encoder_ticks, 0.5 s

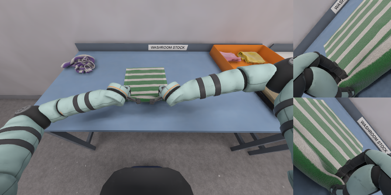R joints 100 51 -98 118 63 -83 127, 529 -81 836, 10 0 -100, 99 4 10, 8, tips 13 29 105, 18 49 106, 4 50 105. L joints 65 46 -56 119 63 -111 114, 526 101 836, 9 0 -100, -99 -4 -9, 9, tips 13 -28 105, 18 -50 106, 3 -50 105. Torso joints 172. Base. Head 0 40. Camera 191 0 1279, 60 0 -80, 0 -100 0
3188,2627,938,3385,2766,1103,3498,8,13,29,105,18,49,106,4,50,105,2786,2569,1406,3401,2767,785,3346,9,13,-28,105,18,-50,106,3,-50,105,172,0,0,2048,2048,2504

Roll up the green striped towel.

3235,2608,948,3232,3021,1208,3250,5,12,31,104,18,49,106,4,48,104,2854,2552,1442,3256,2988,787,3252,0,13,-31,104,18,-48,105,3,-48,105,171,0,0,2048,2047,2504
